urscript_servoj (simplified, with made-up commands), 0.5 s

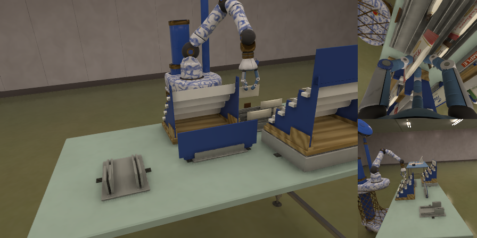R joints -72 38 -59 114 43 48 -9, 450 181 162, 7 0 -100, 100 -2 7, 24, tips 0 -19 146, 17 12 148, -17 11 148. Torso joints 522. Base. Camera 1552 -500 492, -90 24 -36, 28 96 -7
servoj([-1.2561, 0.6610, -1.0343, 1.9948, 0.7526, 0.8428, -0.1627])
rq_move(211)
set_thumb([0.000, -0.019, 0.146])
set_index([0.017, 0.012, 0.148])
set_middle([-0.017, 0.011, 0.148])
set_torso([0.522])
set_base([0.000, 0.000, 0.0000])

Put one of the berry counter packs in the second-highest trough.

servoj([-1.2282, 0.5156, -1.2018, 1.9672, 0.5815, 0.9796, -0.2182])
rq_move(238)
set_thumb([0.000, -0.011, 0.142])
set_index([0.014, 0.008, 0.146])
set_middle([-0.012, 0.006, 0.145])
set_torso([0.521])
